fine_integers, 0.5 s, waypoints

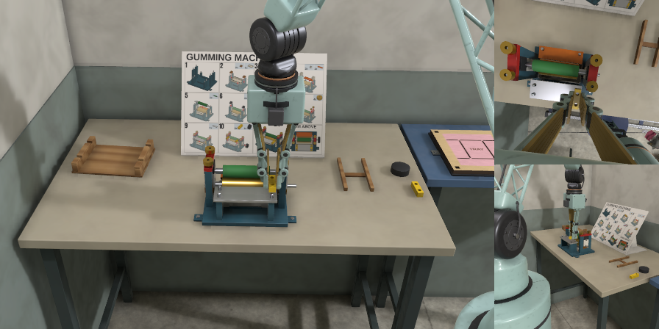R 424 -479 946, 0 0 -100, -100 0 0, 15. Base. Camera 468 509 1627, 1 -84 -55, -100 -2 1
42363,-47938,94644,22195,-22207,-41,1456,0,0,0

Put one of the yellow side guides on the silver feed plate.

42452,-47916,94218,22156,-22219,29,764,56,-2,0
